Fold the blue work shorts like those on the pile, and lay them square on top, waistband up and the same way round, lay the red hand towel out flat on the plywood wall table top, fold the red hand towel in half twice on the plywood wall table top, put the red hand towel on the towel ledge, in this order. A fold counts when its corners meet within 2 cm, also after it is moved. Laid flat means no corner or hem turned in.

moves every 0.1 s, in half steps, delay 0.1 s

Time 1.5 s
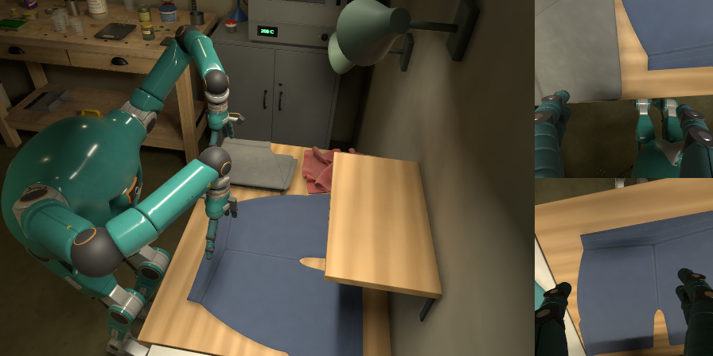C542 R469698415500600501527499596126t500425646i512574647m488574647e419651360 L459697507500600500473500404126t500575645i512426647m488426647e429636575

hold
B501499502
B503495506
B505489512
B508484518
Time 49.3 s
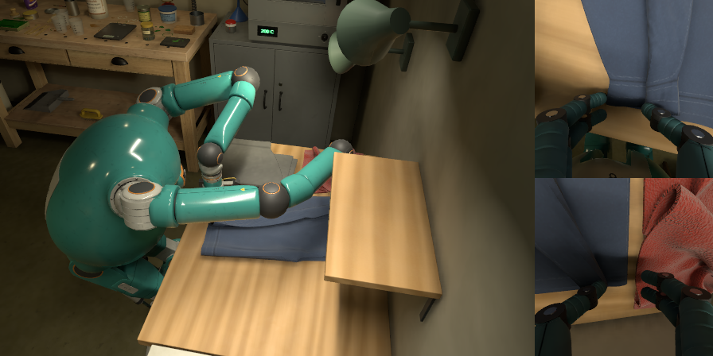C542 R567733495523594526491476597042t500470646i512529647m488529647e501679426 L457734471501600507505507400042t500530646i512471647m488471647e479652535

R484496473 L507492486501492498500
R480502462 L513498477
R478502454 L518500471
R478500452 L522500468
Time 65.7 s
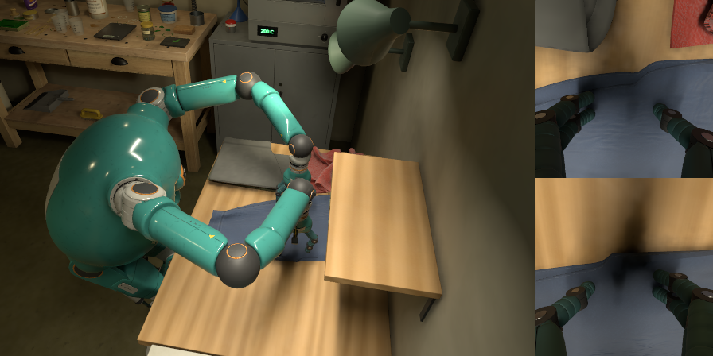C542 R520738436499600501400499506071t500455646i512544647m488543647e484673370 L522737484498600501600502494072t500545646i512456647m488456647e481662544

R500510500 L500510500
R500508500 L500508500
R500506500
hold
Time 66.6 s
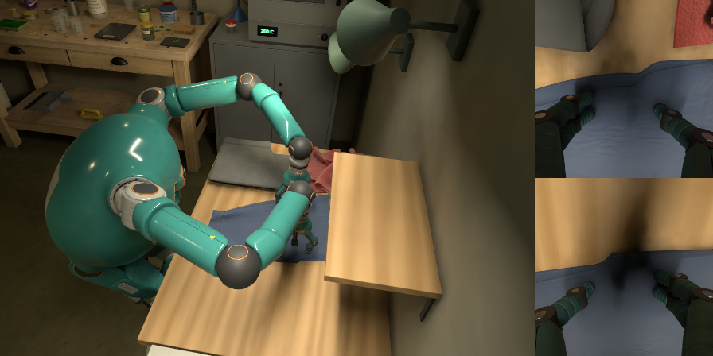C542 R519740436499600501400499506071t500455646i512544647m488543647e484674370 L522739484498600501600502494072t500545646i512456647m488456647e481663544

R500504500 L500502500
hold
Rm500501500
Rt500499500 L500502500
R500506500i500501499m500502499 L500504500
R500508500 L500506500
R500508500 L500506500
L500506500
R500508500499500502500 Lm500499500
Ri500500501m500501501 Li500499499
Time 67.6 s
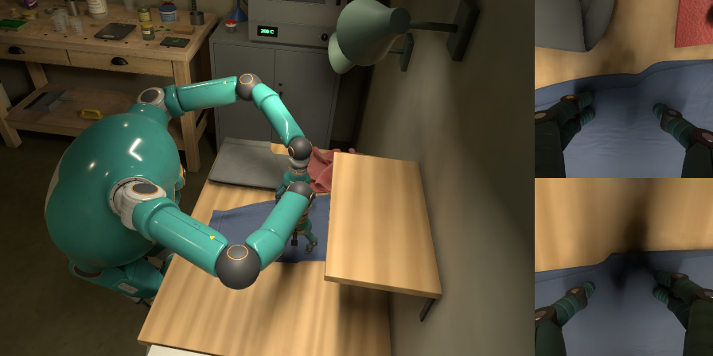C542 R519741436499600501400499506072t500455645i512544646m488544646e484674370 L522739484499600500600501494072t500545646i512456647m488456647e481663544

hold
hold
R501510498 L500508500
L500510500
R500512500
Rm500502501 Li500500501
Rt500498501i500500501
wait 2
Rt500498500m500502500 L500510500
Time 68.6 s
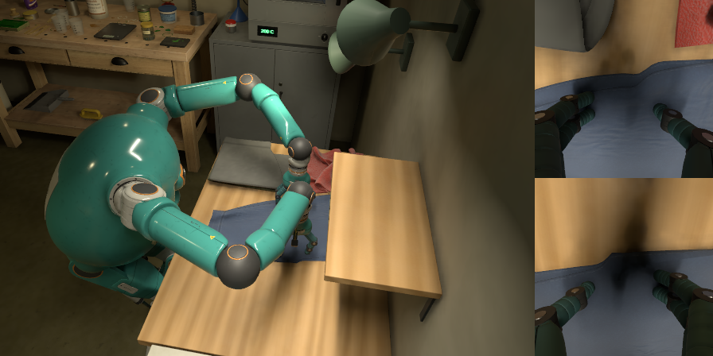C542 R519741436498600501400498506071t500455645i512544647m488543646e484674371 L522739484499600500600501494072t500545645i512456646m488456646e481663544

L500512500
hold
Li500499500
Ri500501500
Rm500503500
Rt500501500i500499500m500499500 Lt500498500i500501500m500501500
Rt500504500i500496500m500497500 Lt500495500i500504500m500504500
Rt500510500i500492500m500492500 Lt500490500i500508500m500508500
Rt500514499i500489500m500489500 L500512500t500486499i500510500m500510500
Rt500514498i500488499m500489499 Lt500486498i500511499m500511499
R501512498t500512498i500489499m500489499 Lt500488498i500509499m500510499
Ri500491499 Lt500492499i500507499
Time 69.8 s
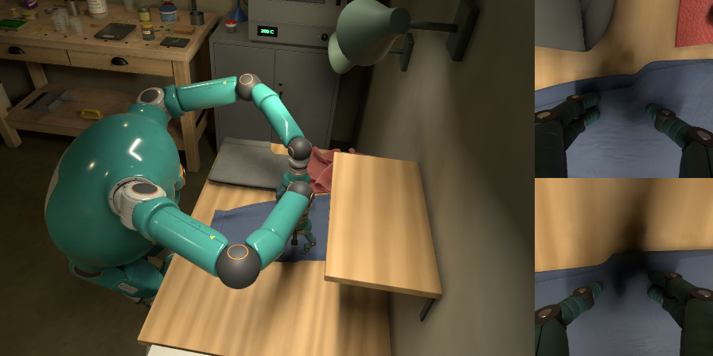C542 R519741436498600501400498506049t500468644i512535646m488535646e484674371 L521739484499600500600501494050t500533644i512466646m488465646e481663544

Rt500502500i500495500m500496500 Lt500497500i500503500m500504500
Rt500495502i500501501m500502501 Lt500504501i500498501m500498501
Rt500491502i500505501m500505501 Lt500508501i500494501m500495501
Rt500490501i500506501m500506501 Lt500509502i500494501m500495501
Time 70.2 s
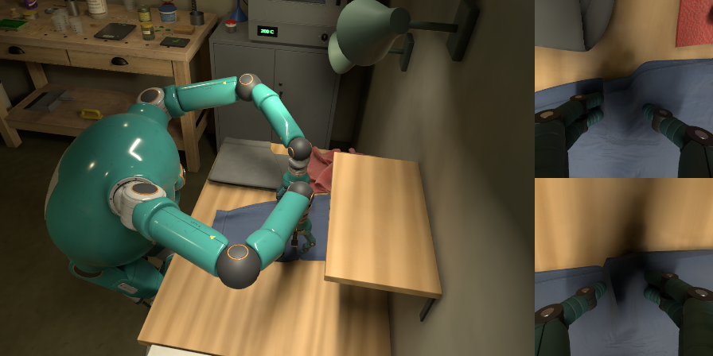C542 R519741436498600501400498506048t500468645i512533646m488533646e484674371 L521739484499600500600501494049t500533644i512467646m488467646e481663544

Rt500491501i500506501m500507501 Lt500508502i500493501m500494501
Rt500492501i500506501 Lt500507501i500494501m500494501
Rt500494501i500506501m500506501 Lt500507501i500494501
Rt500498501i500502501m500502501 Lt500504501i500497501m500498501
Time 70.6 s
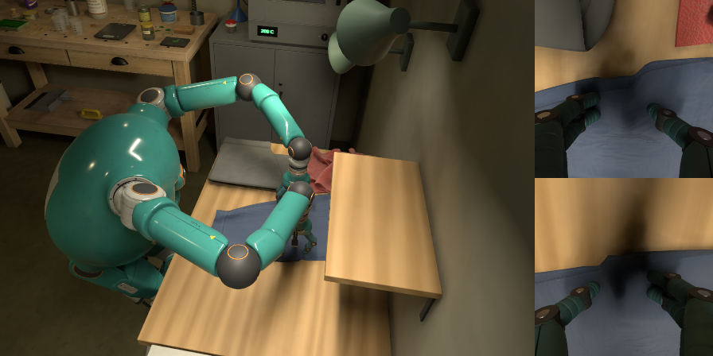C542 R519741436498600501400498506058t500461645i512536646m488536646e484674371 L521739484499600500600501494058t500538645i512463646m488463646e481663544

Rt500504499i500497500m500497500 Lt500498500i500501500m500501500
Rt500510499i500493500m500493500 Lt500492499i500506499m500505500
Rt500514498i500490499m500490499 Lt500487498i500510499m500509499
Rt500514498i500489499m500489499 Lt500483497i500512498m500512498
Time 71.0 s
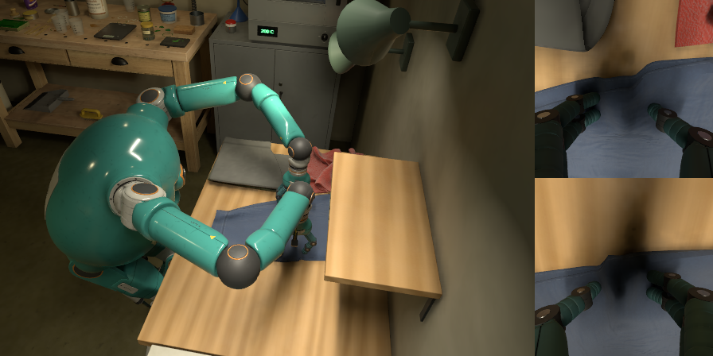C542 R519741436498600501400498506052t500465645i512535646m488535646e484674371 L522739484499600500600501494055t500537645i512464646m488464646e481663544

Ri500490499m500490499 Lt500483497i500513498m500513498
Lt500490498i500509499m500509499
Rt500501500i500497500m500497500 Lt500496500i500505500m500506500
Rt500496501i500502501m500502501 Lt500500501i500502501m500503501
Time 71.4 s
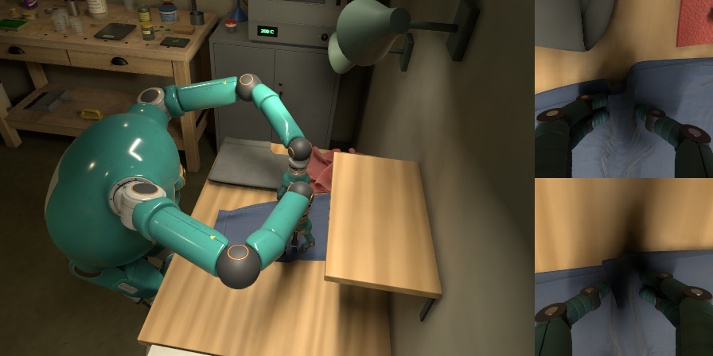C542 R519741436498600501400498506034t500475643i512526645m488526645e484674371 L521740484499600500600501494028t500521642i512477644m488476644e481663544

Rt500492502i500505501m500506501 Lt500501502m500501501
Rt500492502i500506501 Lt500502502i500500501m500500501
Rt500492502i500506502m500507502 Lm500500501
Rt500493502i500506502
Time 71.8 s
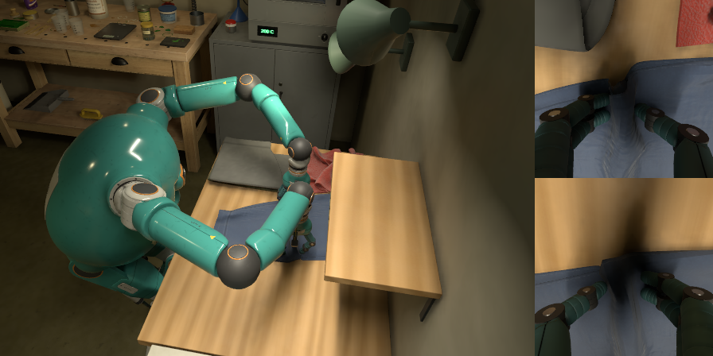C542 R519741436498600501400498506041t500470645i512529645m488528645e484674371 L521740484499600500600501494029t500522644i512477645m488476645e481663544

Rt500493502i500506502m500506502 Lt500503501
Rt500497501i500503501m500503501 Lm500500501
Rt500504499i500498500m500498500 Lt500504501i500498501m500499501
Rt500508498i500495499m500495499 Lt500507501i500496501m500496501
Rt500509498i500494499m500494499 Lt500509502i500494501m500494501
